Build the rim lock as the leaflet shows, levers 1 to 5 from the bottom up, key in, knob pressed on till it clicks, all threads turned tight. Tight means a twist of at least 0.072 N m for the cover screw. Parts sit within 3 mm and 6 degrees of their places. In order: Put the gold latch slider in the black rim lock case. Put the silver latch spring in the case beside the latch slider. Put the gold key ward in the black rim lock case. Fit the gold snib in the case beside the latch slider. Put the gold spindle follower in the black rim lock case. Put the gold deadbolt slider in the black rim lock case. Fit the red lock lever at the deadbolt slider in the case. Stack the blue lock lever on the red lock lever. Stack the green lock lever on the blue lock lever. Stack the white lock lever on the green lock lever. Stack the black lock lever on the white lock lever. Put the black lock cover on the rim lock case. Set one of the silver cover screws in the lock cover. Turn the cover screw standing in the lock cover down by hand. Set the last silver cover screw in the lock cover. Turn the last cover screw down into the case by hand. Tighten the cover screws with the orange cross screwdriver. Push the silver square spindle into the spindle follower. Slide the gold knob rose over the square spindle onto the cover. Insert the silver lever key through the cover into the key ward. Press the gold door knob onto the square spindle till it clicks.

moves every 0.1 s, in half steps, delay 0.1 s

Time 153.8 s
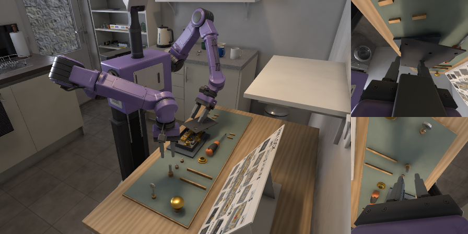C530 R488641415500600500401500486029e409559425 L518645488456578456571500429048e532536563

R484510450500484500500 L445506435501446498500
R493514476 L464520457501462498500
L480526478500478500500
L491522491
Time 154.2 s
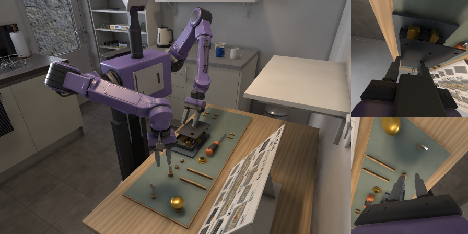C530 R486642408500600501402500479029e408562424 L511648480469579447586500449048e533538560

hold
hold
L500500500
hold
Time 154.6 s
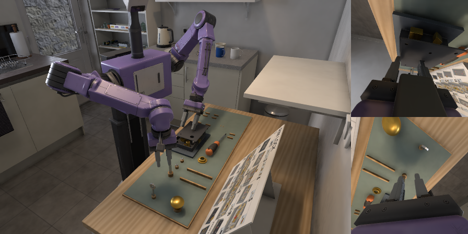C530 R486643408500600500402500479029e408562424 L511649479469579446587500450048e536540560

hold
hold
L489502491
L478506481
L471508474
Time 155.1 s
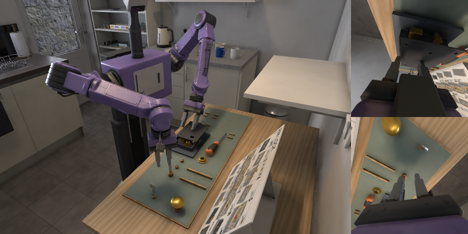C530 R486642409500600500402500479029e408562424 L510650479469579446587500451048e537541559

L474508476
L481512485
L491514492
L497512498
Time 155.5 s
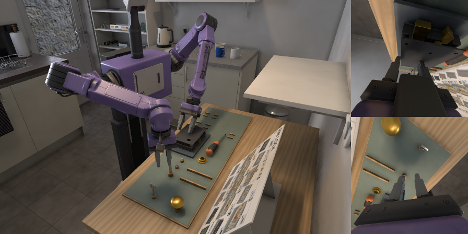C530 R486643408500600500402500479029e408562424 L506652475469579447587500450048e539544555

hold
hold
hold
hold
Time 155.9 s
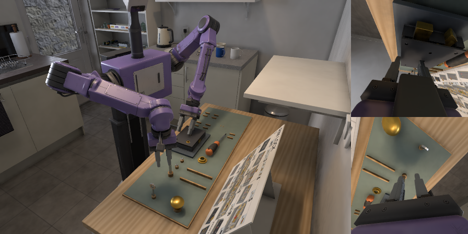C530 R486643408500600500402500479029e408562424 L506653475469579446587500450048e540546555

L500502500
L502508501
hold
hold
hold
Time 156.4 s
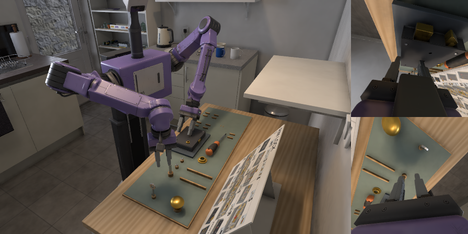C530 R486643408500600500402500479029e408562424 L506654475469579446587500450048e542547555

hold
L500502500500500500510
R500500500 L500502500500500500504
hold
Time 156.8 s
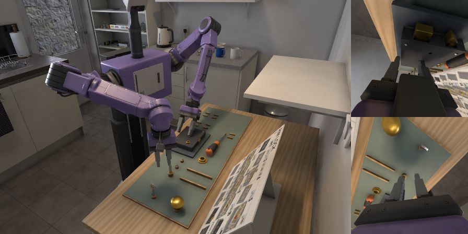C530 R486642408500600500402500479029e408562424 L506655475469578446587500451058e542547555

hold
hold
hold
R504502509500498500500 L499490502
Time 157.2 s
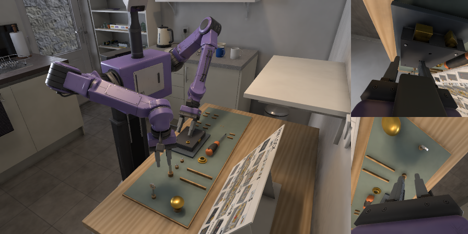C530 R486643408500600500402500479029e408562424 L506655475469578446587500451052e543548555

R515510527500492500500 L499472502
R530520553500484500492e529502498 L505456507503514499500
R546532581500474500500e548500500 L517448523507538495500
R558540601500470500500e565500502 L535454540510562490500
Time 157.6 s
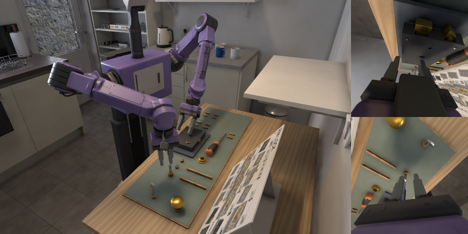C530 R490645415500600500404500472021e412562424 L507649476466579449583500445052e532539555

R564544611500466500500e579500505 L547466556515580485500
R563542609500468500500e578502507 L555480565517588482500
R555542597500470500500 L562488569516594479500
R541538574501478498500 L564492570514596478500
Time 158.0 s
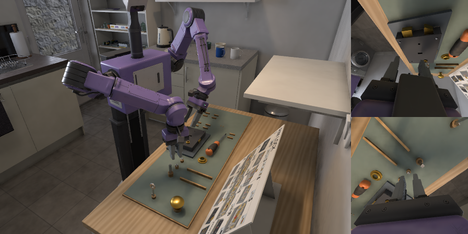C530 R500652432499600500410499456021e424562425 L514645485456585472551499414052e521534552

R525534546501486498500 L565494568511598476500
R512526523501492498500 L566494567506600476500
L569494566503602474500
L573494566500604475500
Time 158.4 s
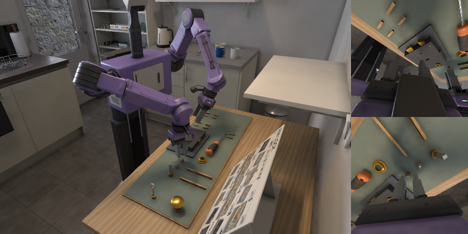C530 R503657437500600500413500450021e429563425 L524644495460592499500499400052e520535550

L574492564496604475500
L575492563493606476500
L576492561488606477500
L577492559485608478500
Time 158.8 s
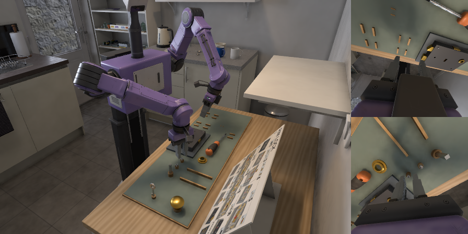C530 R503657437500600500414500450021e429563425 L536642505477596514446499416052e520533553

L578490557481608480500
L576490556479610484500
L575490554477610487500
L570494551475608491500
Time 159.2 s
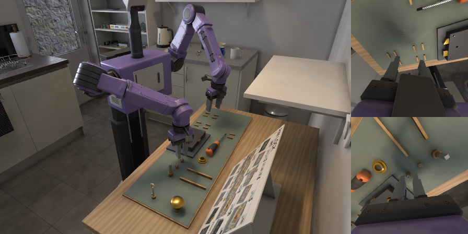C530 R503657437500600500414500450021e429563425 L548641514494599511408499460052e524531565

L567498549476602494500
L552504538481584496500
L534512526488556498500
L518516512494532499500
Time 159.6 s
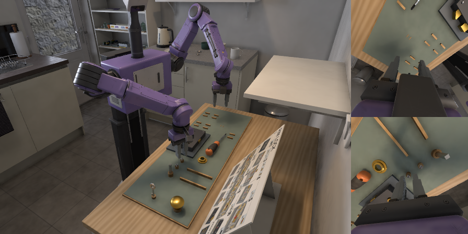C530 R503657438500600500414500450021e429563425 L557641521499600501400499508052e531533580

R498502499
hold
L500502500
hold
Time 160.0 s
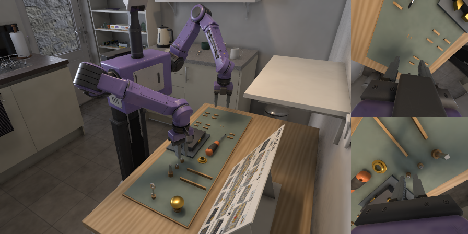C530 R503657437500600500414500450021e429563425 L558642521500600500401500514052e533534581

hold
R503512504
R504522505
R503530504
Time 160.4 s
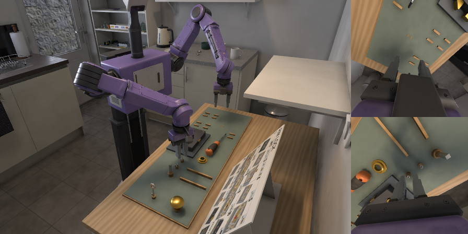C530 R503658438500600500414500450021e430564425 L558642521500600500401500514052e533534581

R503526502
R500518500
R500510500
hold
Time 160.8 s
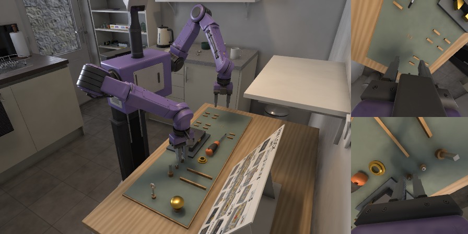C530 R503662438500600500414500450021e432565425 L558642521500600500401500514052e533534581

hold
hold
R500500500500500500479
hold
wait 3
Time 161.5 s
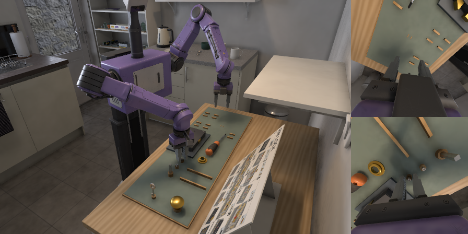C530 R503662438500600500414500450013e432565425 L558642521500600500401500514052e533534581

hold
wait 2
R500478500
R502456505500496500500
R510436526500468500500
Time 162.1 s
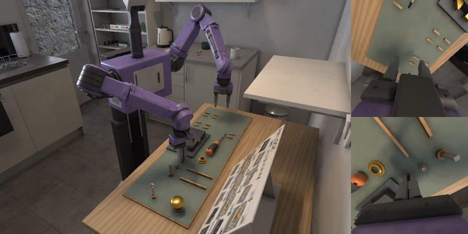C530 R503661438500600500414500450008e431564425 L558642521500600500401500514052e533534581

R520430555500436500500e502486508
R529442580500408500500e520496509
R535458597500390500500e536508509
R538472604500380500500e549514511
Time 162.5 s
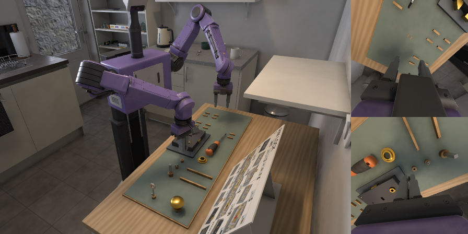C530 R506651446500600500435500424008e433562427 L558642521500600500401500514052e533534581

R539476607500376500500e557518513
R539478607500376500500e560522515
R538480608502376501500
R538482608502374501500
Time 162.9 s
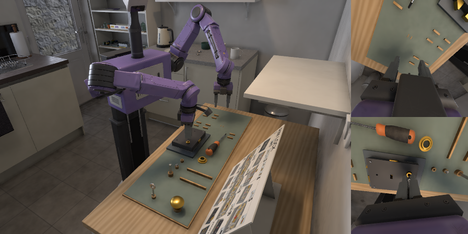C530 R513647463500600499497499400008e443565429 L558642521500600500401500514052e533534581

R537488606503378499500
R533506589501394498500
R524526571501418498500
R517536544501448498500
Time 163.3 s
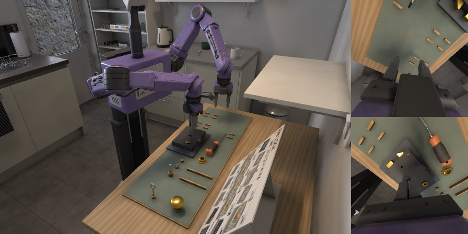C530 R518646479500600500558500418008e453570433 L558642521500600500401500514052e533534581

R508534523e521532503
R502524508e510522499
Re504514497
hold
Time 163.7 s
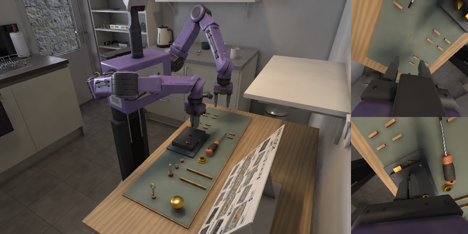C530 R520651483500600500571500429008e455574434 L558642521500600500401500514052e533534581

hold
hold
R498502499
R498504499
R498510499
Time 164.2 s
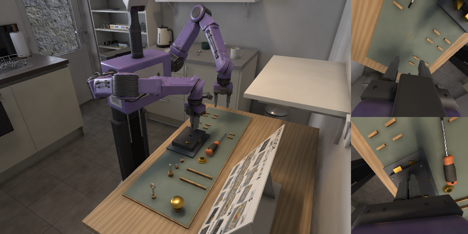C530 R520651483500600500571500429008e455574433 L558642521500600500401500514052e533534581

R500516500
R500514500
hold
hold
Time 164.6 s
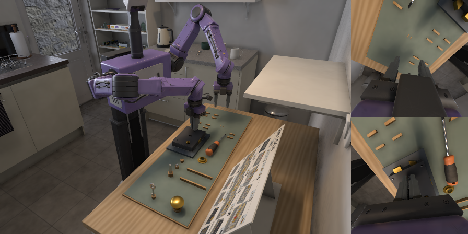C530 R520652483501600500571500429008e455575433 L558642521500600500401500514052e533534581

hold
R501504498
R499498497
R499502497
R499508497
R499510497
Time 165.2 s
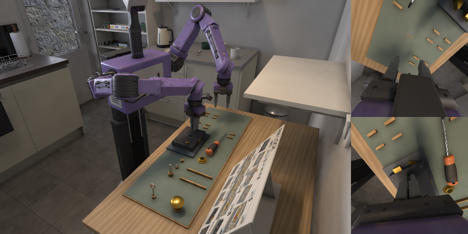C530 R520652483500600500571500429008e455575433 L558642521500600500401500514052e533534581

hold
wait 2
R499504497
R499498497
R499502497
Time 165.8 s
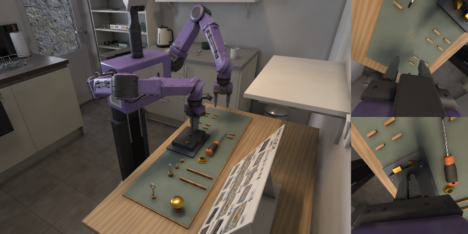C530 R520652483501600500571500429008e455575433 L558642521500600500401500514052e533535581

R499508497
R500510500
hold
hold
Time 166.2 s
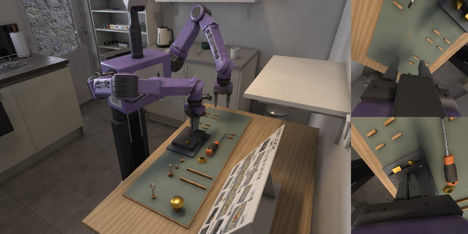C530 R520652483501600500571500429008e455575433 L558642521500600500401500514052e533534581

hold
R502504501
R502498501
R502502501
R502508501
R502510501
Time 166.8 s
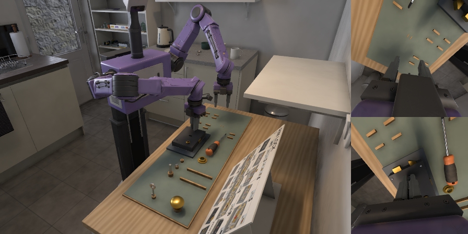C530 R520652483500600500571500429008e456575434 L558642521500600500401500514052e533535581

hold
hold
hold
R500506500
R500510500
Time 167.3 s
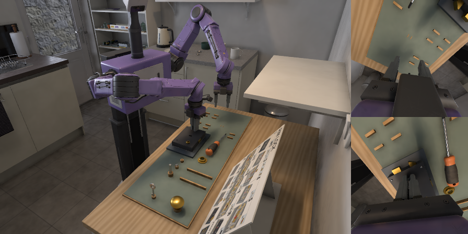C530 R520653483500600500571500429008e456575434 L558642521500600500401500514052e533534581

R500512500
R500512500
hold
hold
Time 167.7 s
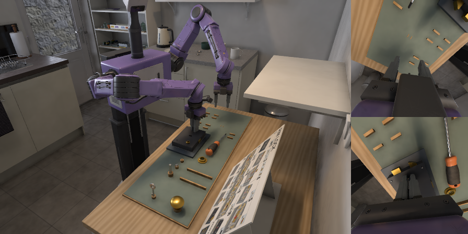C530 R520655483500600500571500429008e456576434 L558642521500600500401500514052e533534581

hold
R500502500500542500500e502490505
R500502500500584500500
R500502500500618500500
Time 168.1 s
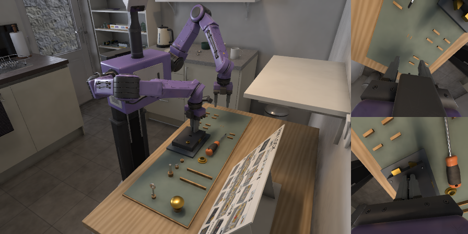C530 R520655483500600500563500423008e456574434 L558642521500600500401500514052e533534581

R500502500500632500500e504452525
R500502500500638500500 Le504502505
R500502500500640500500
R500502500500640500500
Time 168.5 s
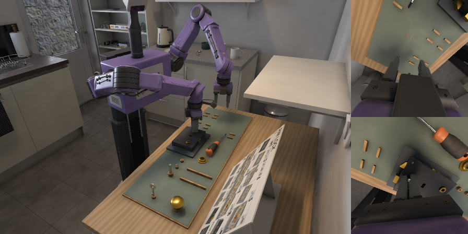C530 R520655483500600500497500400008e457567439 L558642521500600500401500514052e533535581

R500502500499640502500
R500502500499640502500
R500502500500638500500e505452549
R500502500500638500500
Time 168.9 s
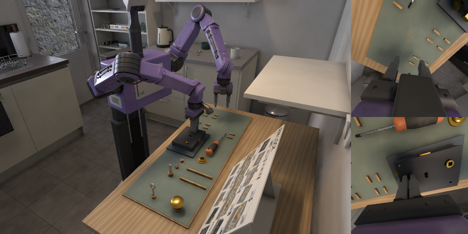C530 R520655483500600500429500430008e458558446 L558642521500600500401500514052e533535582

R500502500500638500500
R500502500500640500500
R500502500500640500500
R500502500500640500500
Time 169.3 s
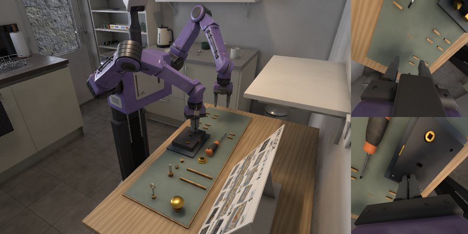C530 R520655483500600500400500499008e458550455 L558642521500600500401500514052e533535582

R500502500499640502500
R500502500499638502500e506470567
R500502500500638500500
R500502500500638500500
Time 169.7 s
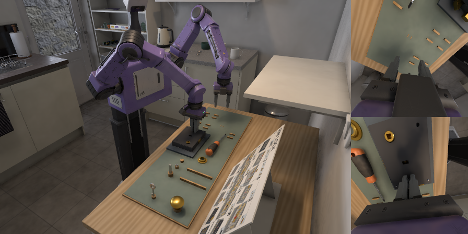C530 R520655483500600500427500568008e459545466 L558642521500600500401500514052e533535582

R500502500500632500500e504484550
R500502500500598500500
hold
hold
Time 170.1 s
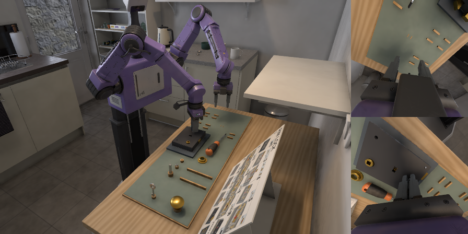C530 R520655483500600500484500599008e459543473 L558642521500600500401500514052e533535582

hold
hold
hold
R500502500500454500510
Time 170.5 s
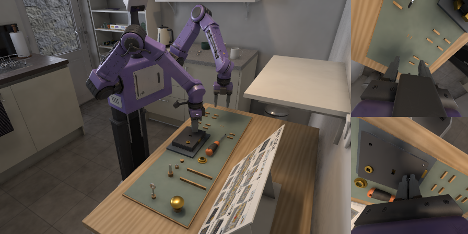C530 R520655483500600500490500600008e459543473 L558642521500600500401500514052e533535582

R500502500500410500507
R500502500500374500500
R501500498500360500500e496530422
R500498500500356500500
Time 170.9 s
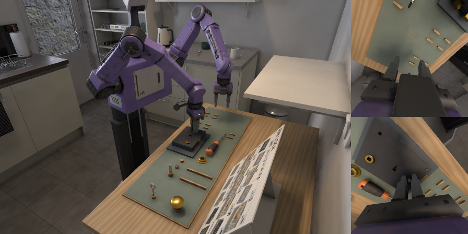C530 R520656483500600500447500585015e459546465 L558642521500600500401500514052e533535582

R500498500500356500500
R500498500498356499500
R501500498498356499500
R500500500500356500500e494550433
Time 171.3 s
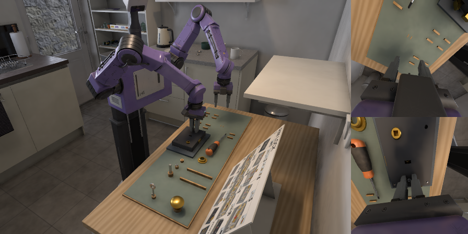C530 R520656483500600500402500522015e458552454 L558642521500600500401500514052e533535582

R500500500500356500500
R501500498500356500500
R501500498500354500500
R501500498500354500500e493556450
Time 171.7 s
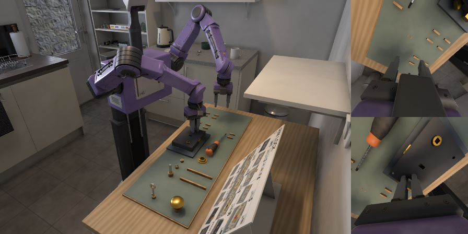C530 R520656483500600500416500445015e458560444 L558642521500600500401500514052e533535582

R500500500501356498500
R500500500501356498500
R500500500500356500500e495560463
R500500500500354500500
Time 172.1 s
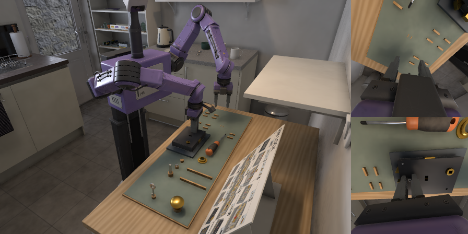C530 R520656483500600500480500402015e457569437 L558642521500600500401500514052e533535582

R500500500500354500500
R500500500500356500500
R500502500500360500500e497554477
R500502500500378500500
